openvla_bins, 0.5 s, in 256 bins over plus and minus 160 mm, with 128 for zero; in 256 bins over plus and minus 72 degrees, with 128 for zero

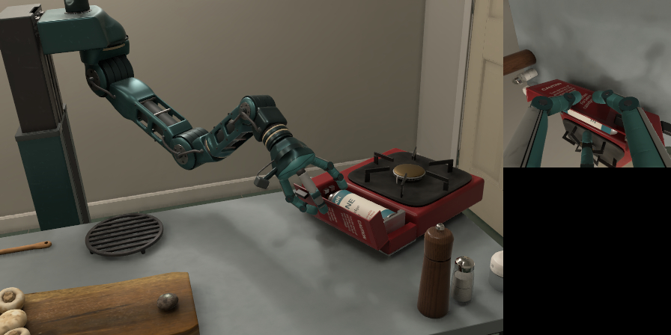R 144 78 1173, 54 82 19, -11 -16 98, 60, tips 0 -20 153, 16 9 153, -66 38 153. Camera 1547, -7 -90 -43

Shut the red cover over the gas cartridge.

152 98 137 132 130 124 102 128 128 128 128 128 128 128 128 128
